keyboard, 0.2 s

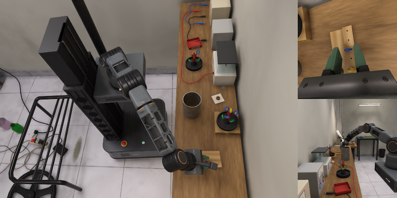R 83 963 258, 61 78 14, -4 21 -98, 29. Base. Camera 1028, -13 84 52, 99 15 0

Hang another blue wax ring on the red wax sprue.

> d7 f9 w2
